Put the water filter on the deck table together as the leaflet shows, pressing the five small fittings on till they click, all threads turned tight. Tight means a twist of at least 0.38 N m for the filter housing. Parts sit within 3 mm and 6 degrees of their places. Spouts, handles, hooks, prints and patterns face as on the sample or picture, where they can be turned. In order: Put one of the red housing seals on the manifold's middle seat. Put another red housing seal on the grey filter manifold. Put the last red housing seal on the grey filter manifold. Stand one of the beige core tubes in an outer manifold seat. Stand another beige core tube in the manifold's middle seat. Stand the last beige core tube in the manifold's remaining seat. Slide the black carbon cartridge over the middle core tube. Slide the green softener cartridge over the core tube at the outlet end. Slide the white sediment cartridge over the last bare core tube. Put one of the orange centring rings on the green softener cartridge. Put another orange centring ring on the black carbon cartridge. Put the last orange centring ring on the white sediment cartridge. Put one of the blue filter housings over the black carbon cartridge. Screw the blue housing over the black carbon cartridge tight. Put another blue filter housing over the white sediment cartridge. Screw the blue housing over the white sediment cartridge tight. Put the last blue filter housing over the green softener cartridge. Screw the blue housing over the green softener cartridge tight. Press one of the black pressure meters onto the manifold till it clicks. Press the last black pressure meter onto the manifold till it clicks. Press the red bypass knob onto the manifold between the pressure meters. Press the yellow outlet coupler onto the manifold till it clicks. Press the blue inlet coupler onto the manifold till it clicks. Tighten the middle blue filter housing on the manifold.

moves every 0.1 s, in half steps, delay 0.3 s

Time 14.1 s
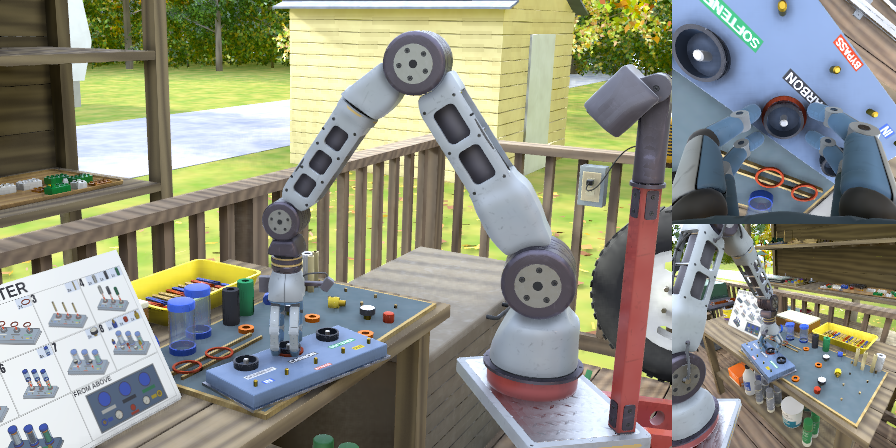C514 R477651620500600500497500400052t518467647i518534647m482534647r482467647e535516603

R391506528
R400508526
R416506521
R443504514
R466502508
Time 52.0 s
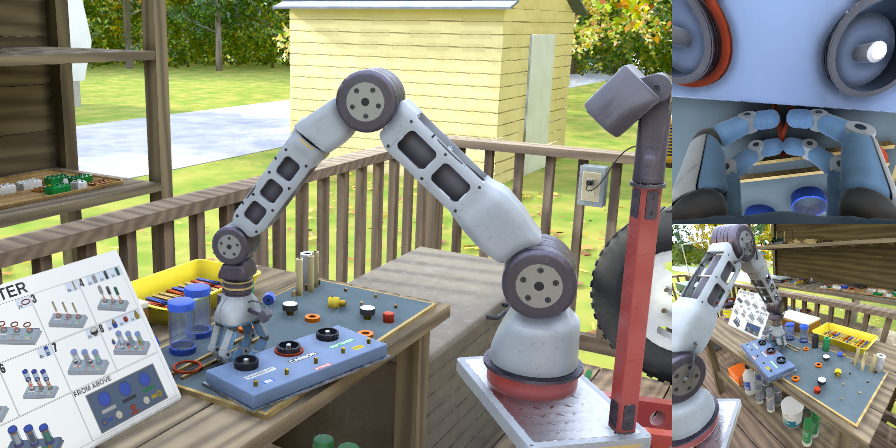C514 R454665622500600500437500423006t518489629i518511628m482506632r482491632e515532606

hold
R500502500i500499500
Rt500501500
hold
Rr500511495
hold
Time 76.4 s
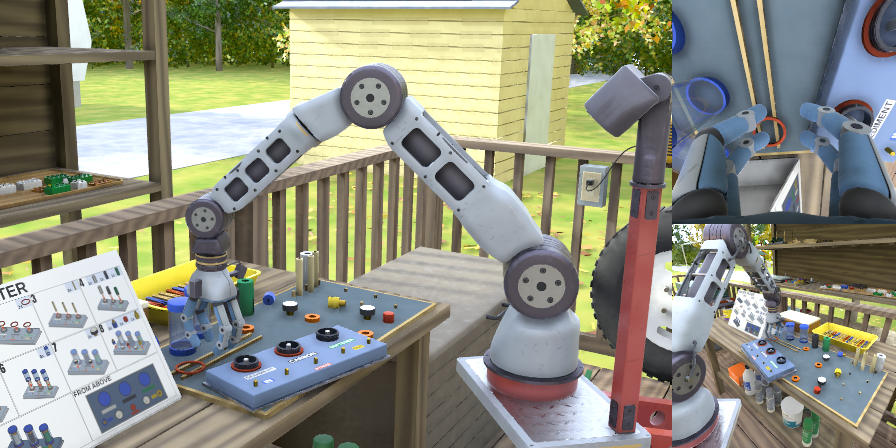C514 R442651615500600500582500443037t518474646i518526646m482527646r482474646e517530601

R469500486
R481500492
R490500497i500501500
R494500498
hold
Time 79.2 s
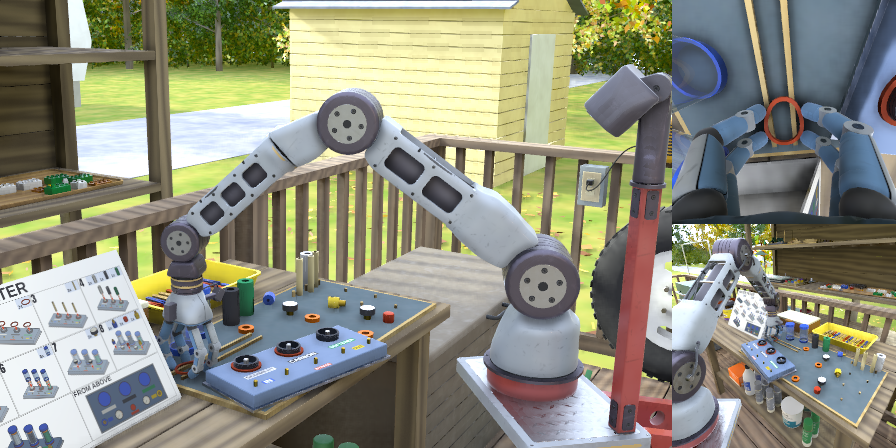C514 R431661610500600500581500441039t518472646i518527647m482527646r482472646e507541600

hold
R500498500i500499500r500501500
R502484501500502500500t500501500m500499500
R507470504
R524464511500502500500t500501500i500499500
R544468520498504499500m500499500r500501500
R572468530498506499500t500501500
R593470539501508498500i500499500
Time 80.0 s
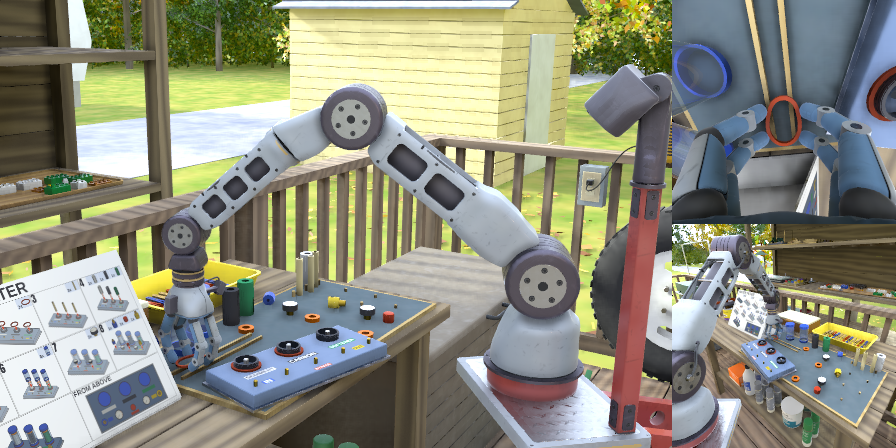C514 R432657610500600500580500440036t518474646i518526646m482526646r482473646e508539599

R607472545501510498500
R613478549500512500500
R615486549500510500500t500501500
R615494549501510498500
R616500550501510498500
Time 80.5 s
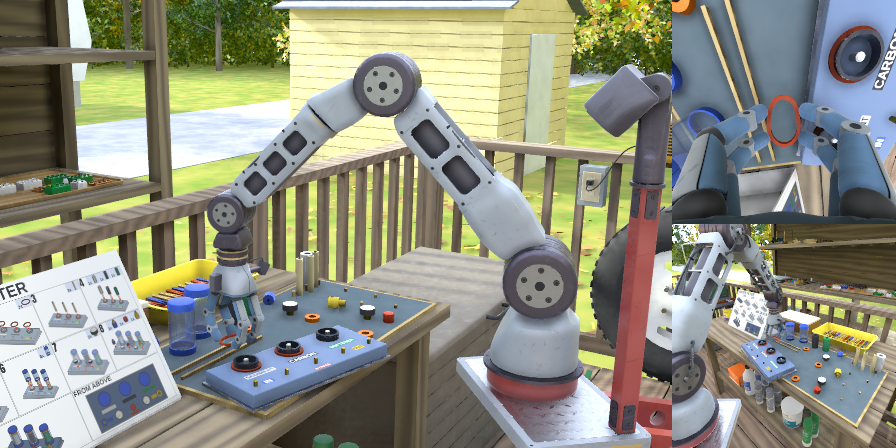C514 R455649620500600500576500434034t518475646i518525646m482525646r482474646e522525603

R615500549501510498500
R606500545501510498500m500499500
R591500538501508498500
R563504527500506500500
R535508515i500499500r500501500
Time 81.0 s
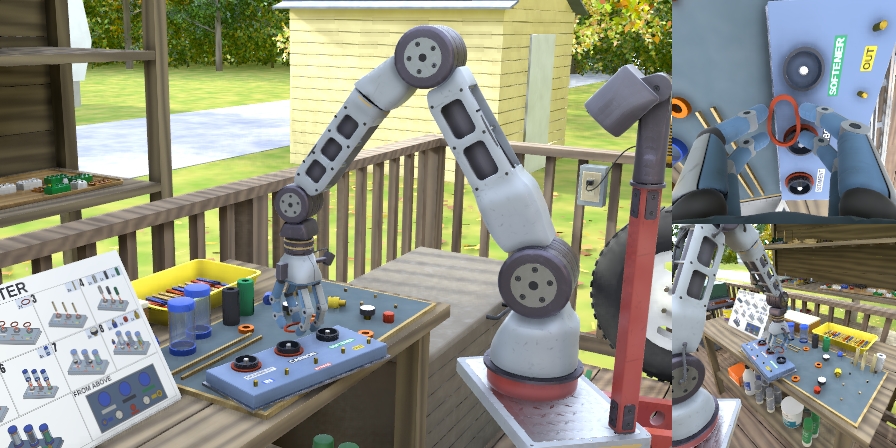C514 R485647633500600500569500428033t518475646i518524646m482525646r482474646e541514608

R513508506
R504506501
hold
hold
hold
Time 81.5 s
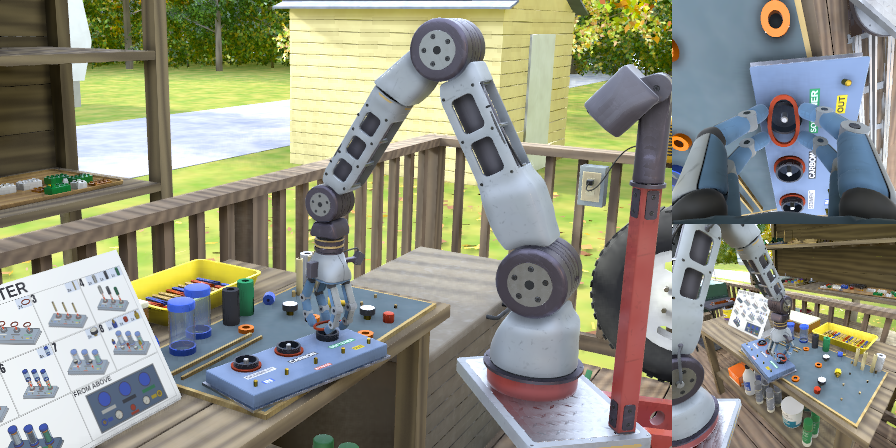C514 R497649638500600499566500425033t518475646i518524646m482524646r482475646e548511611

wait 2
R500502500
R501504498t500499500i500502500m500502500r500499500
Rt500497500i500503500m500503500r500498500
R498502499i500504500m500504500
hold
R500502500
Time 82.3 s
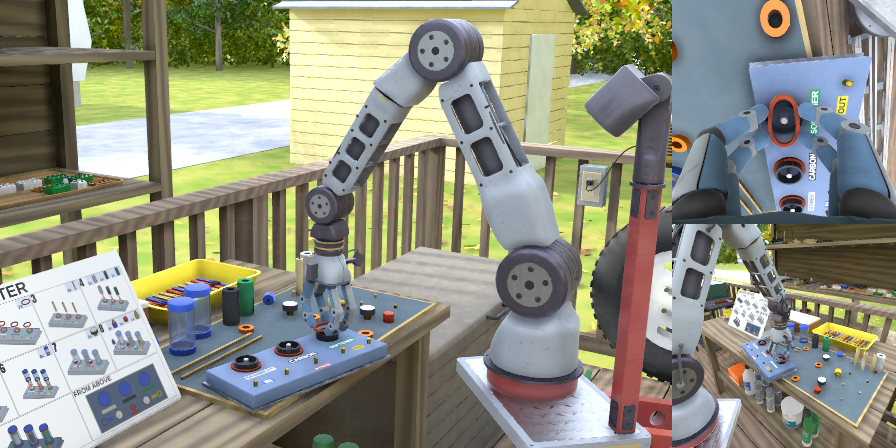C514 R497649638500600499566500425033t518475646i518524646m482524646r482475646e548511611

hold
hold
hold
R500504500
R500508500
R500508500
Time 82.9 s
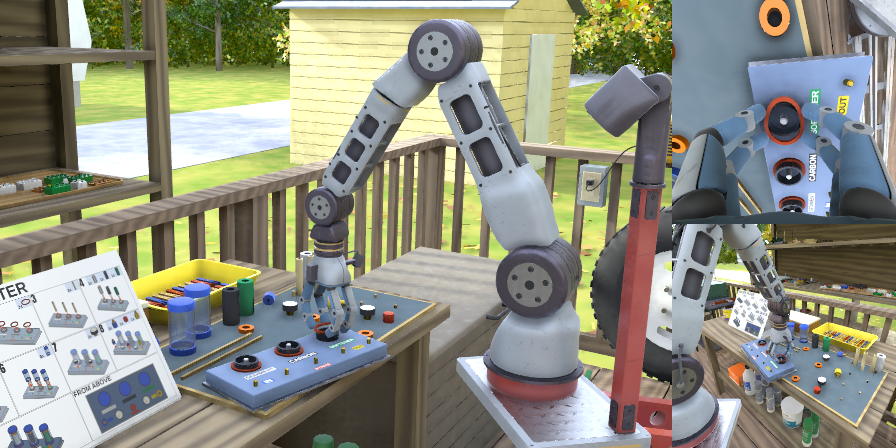C514 R497650638500600500566500425040t518472646i518528647m482528646r482473646e547511611

R500506500
R500506500
R500506500
R500508500
R500508500
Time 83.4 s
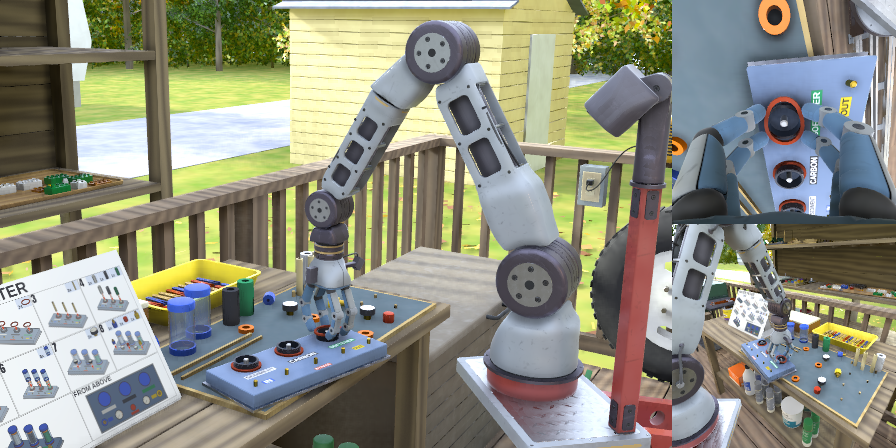C514 R497651638500600500566500425040t518472646i518528647m482528646r482473646e546512611

R500506500
R500504500
hold
Rt500498500i500502500m500502500r500497500
Rt500497500i500503500
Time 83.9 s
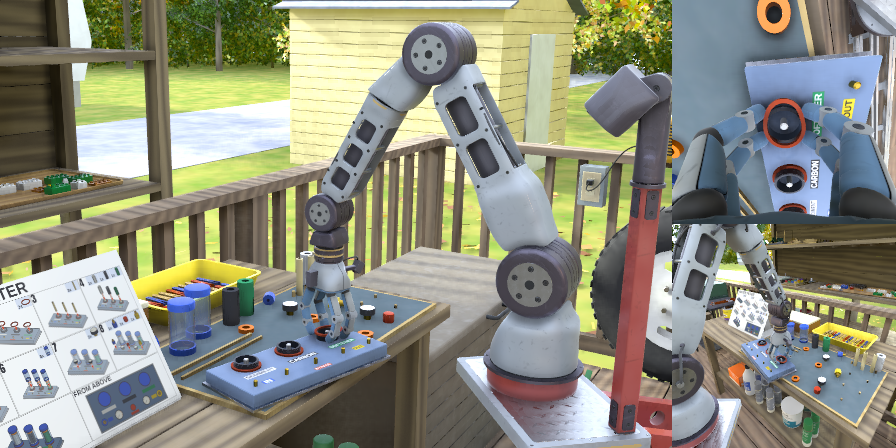C514 R497653638500600500566500425040t518472646i518528647m482528646r482473646e545512612

Rm500502500
hold
Rt500498500i500502500m500502500r500498500
Rt500497500i500503500m500504500r500496500
hold
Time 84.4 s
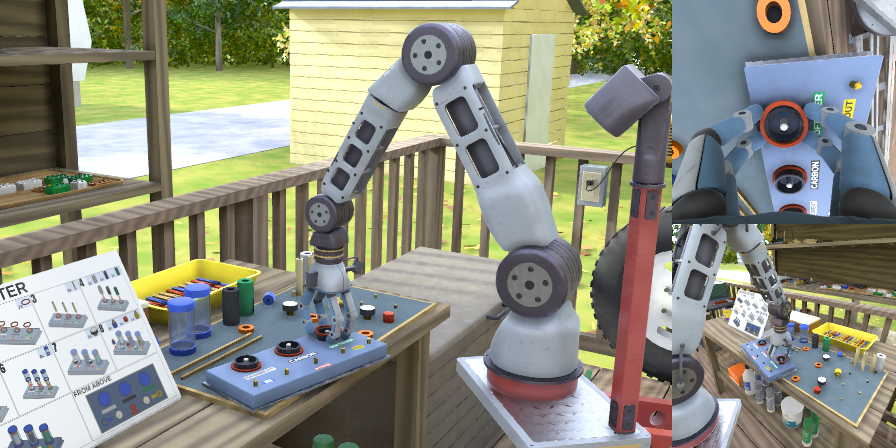C514 R497653638500600500566500425045t518470647i518530647m482530646r482470646e545513612

hold
hold
hold
R498482508500502500500t500503500i500497500m500497500r500503500
R496466522t500507500i500495500m500493500r500506500
R486462554500506500500t500505500m500490500r500510500
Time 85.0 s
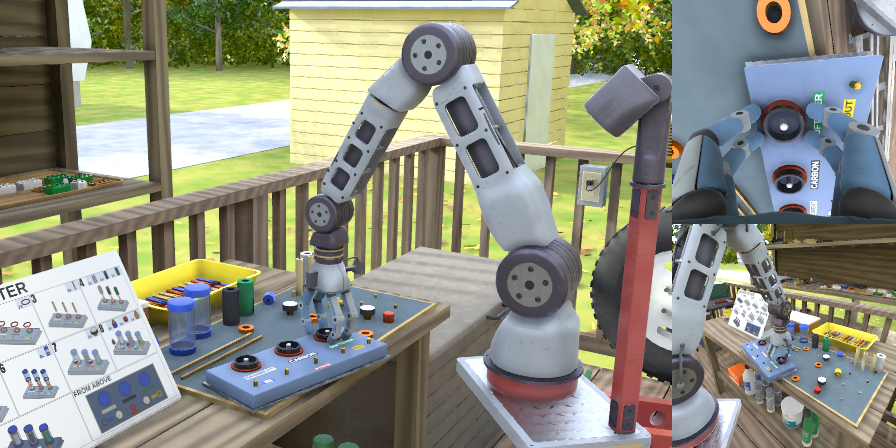C514 R497653638500600500566500425051t518467646i518533647m482534646r482467646e545513612

R476470585501510498500t500505500i500495500m500495500r500504500
R472474606501510498500t500505500i500495500m500495500r500504500
R470478612500510500500t500504500i500495500r500503500
R469480616500512500500t500501500i500499500r500502500
R469482616502512501500t501500500i500499500m500498500r500502500
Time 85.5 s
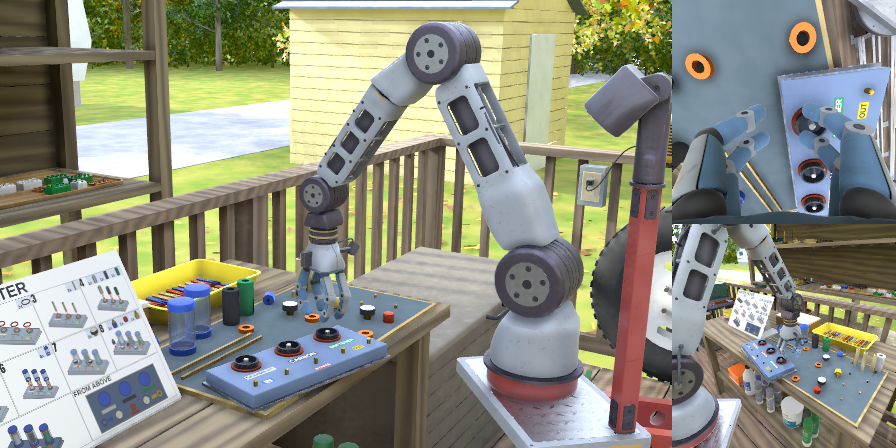C514 R494646651500600500562499422039t518473646i518528647m482526646r482474646e547512615

R469482616502512501500m500500501r500499500
R469480616502512501500t500501500i500498500m500499500r500501500
R469480616502512501500
R469480614502512501500i500499500m500500499r500501501
R469480614500514500500m500501500
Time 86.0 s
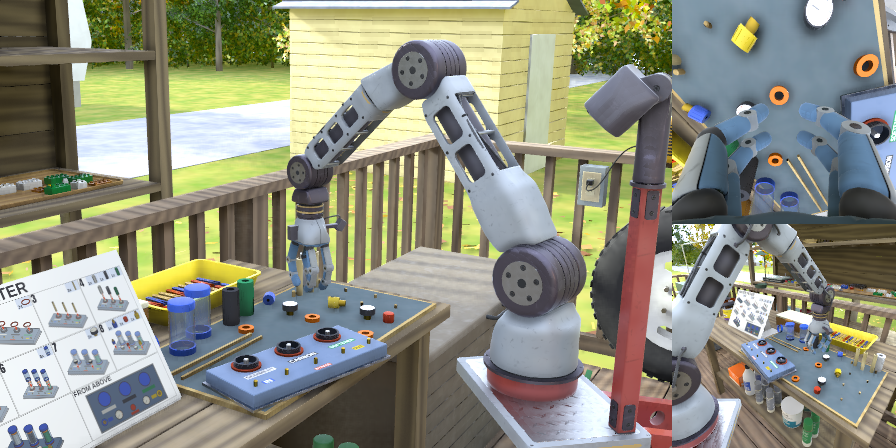C514 R486641679500600499555499416033t519476646i518525647m482523647r482476646e543520630

R469480614500512500500m500501500
R473484603502510501500
R478486587502510501500
R483490562
R489494536502504501500
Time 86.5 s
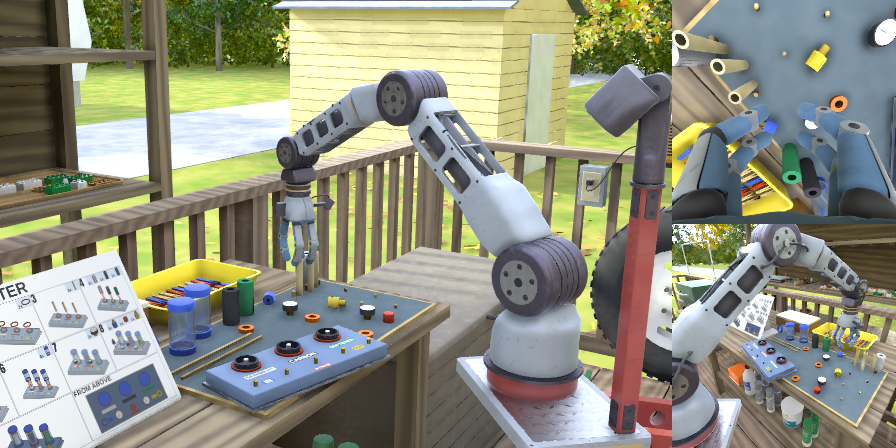C514 R477635712500600499544499410031t518477646i518523646m482523646r482477647e537535646

R495496517
R497498510
R499500504
hold
hold
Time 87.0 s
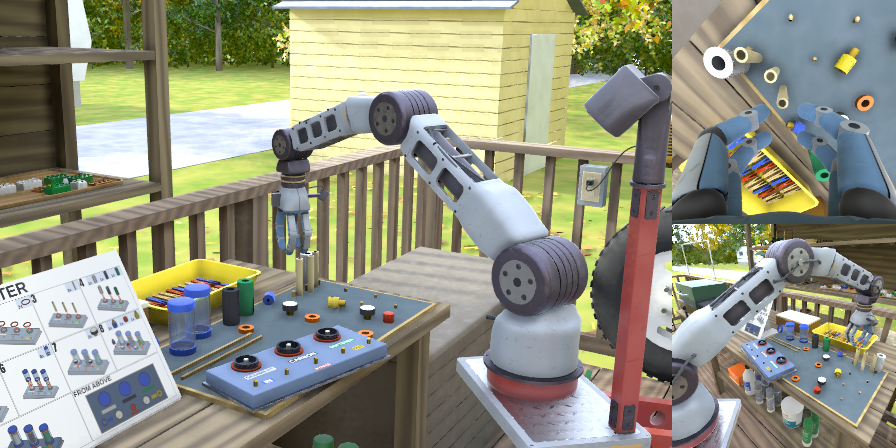C514 R474633724500600500540500408031t518477646i518523646m482523646r482477647e533545655

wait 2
R500514500
R500530500
R500542500
R501542498t500501500i500499500m500499500r500503499
R500536500r500502499
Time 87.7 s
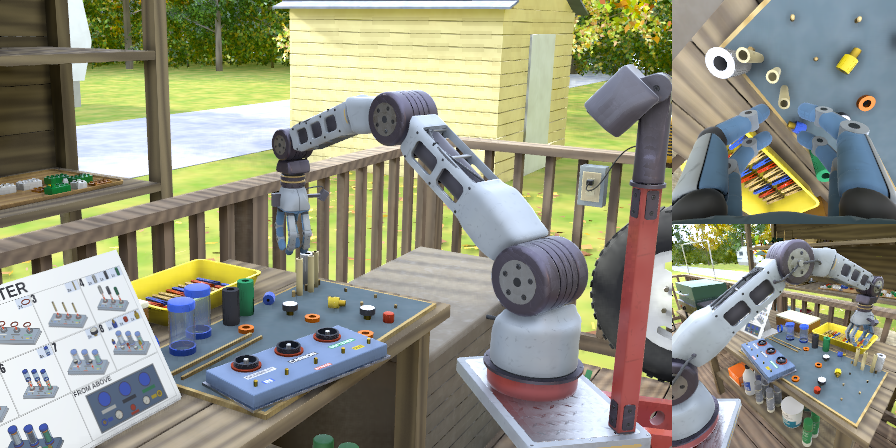C514 R474634725500600500540500408031t518477646i518523646m482523646r482477647e533546655

R500524500i500498500r500502499
R500512500t500501500i500499500r500501500
hold
Ri500499500m500499500
Rt500501500
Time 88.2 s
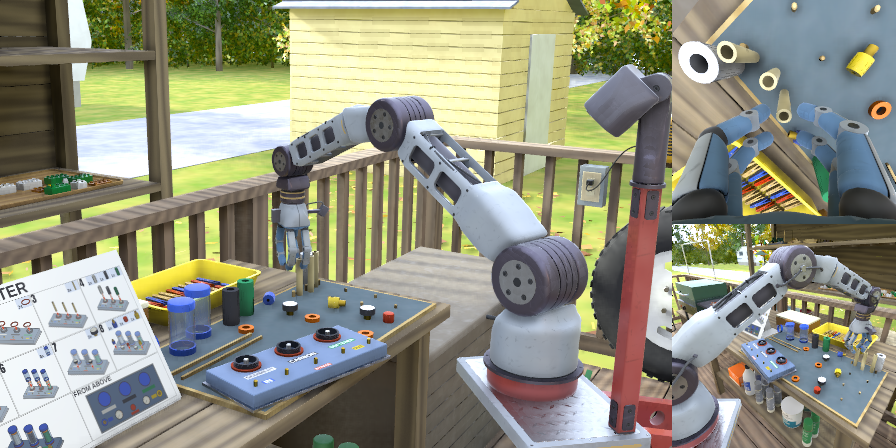C514 R474643725500600500540500408029t518478646i518523646m482523646r482479646e532549656

Rr500501500
Ri500499500m500499500
Rt500501500i500499500
Rt500505500i500496500m500496500r500504500
R498500499i500496500
Rt500505500i500496500m500496500r500504500
Rt500505500i500496500m500496500r500504500
Rt500505500i500496500m500496500r500504500
Rt500505500i500496500m500496500r500504500
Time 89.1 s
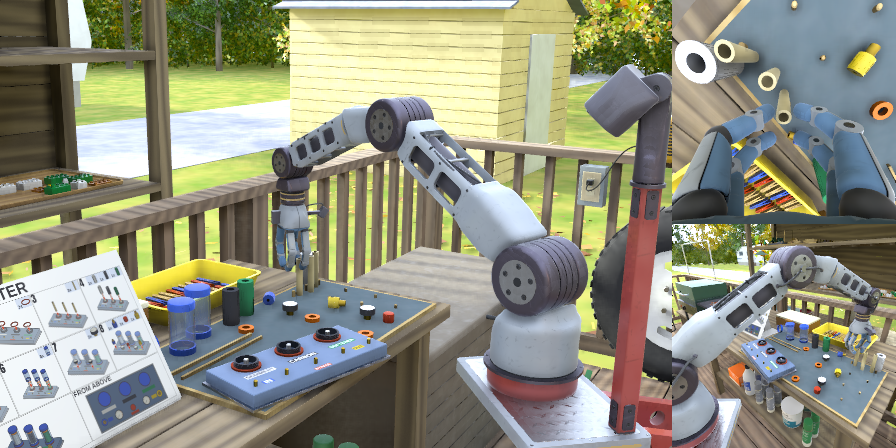C514 R474644725500600500540500408019t518483646i518518646m482518646r482483646e532549656

Rt500499500i500501500m500496500r500504500
Rm500496501r500504501
Rm500496500r500504500
Rm500495500r500505500
Rm500494500r500506500
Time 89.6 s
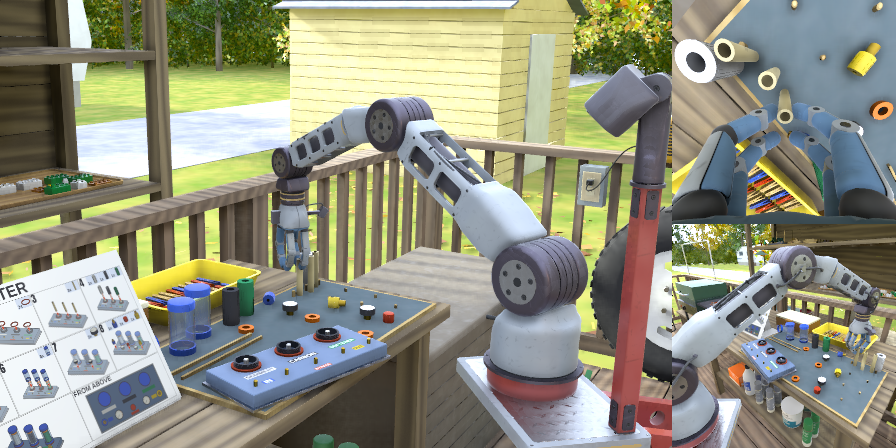C514 R474644724500600500540500408014t518487647i518516647m482513646r482488646e532549656

hold
Rt500501499i500498499m500499499r500501499
Rt500507498i500490497m500492496r500508496
Rt500501500i500499500m500497499r500502499
Rt500501500i500499500m500497499r500503499
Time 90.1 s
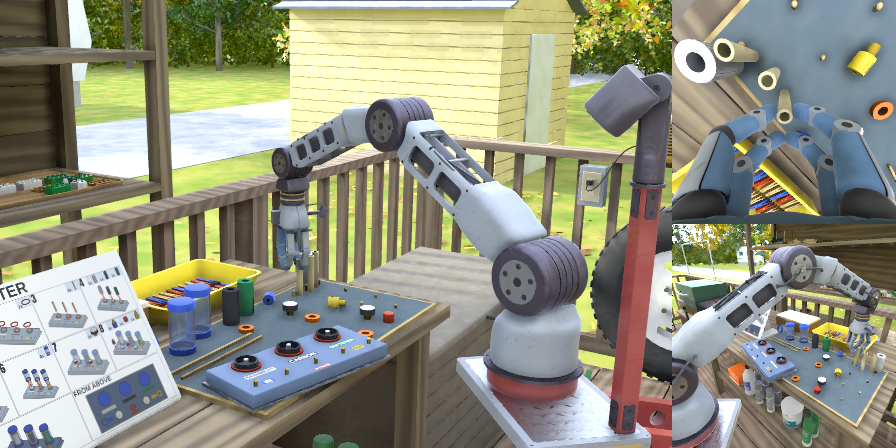C514 R474644724500600500540500408015t518486647i518517647m482508647r482494647e532549656

Rt500506498i500491497m500490496r500510496
Rt500511495i500483493m500483491r500518491
Rt500513494i500481491m500480489r500520489
Rt500515493i500479490m500478487r500523487
Rt500520489i500471484m500470481r500530480
